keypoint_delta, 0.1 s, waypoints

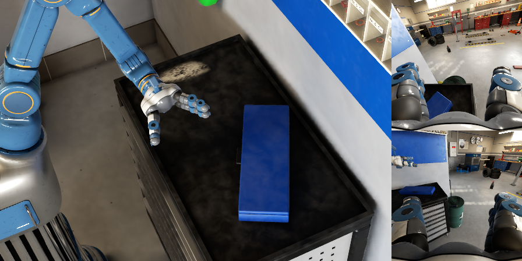R -651 1194 741, 99 9 -10, -10 4 -99, 115, tips 0 -72 116, 15 70 117, -15 70 117. L -139 1199 1032, 53 16 -84, -85 12 -51, 115, tips 0 72 116, 15 -71 117, -15 -71 117. Camera 2557, -6 76 64, 100 8 0

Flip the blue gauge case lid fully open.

Li500501500m500501500
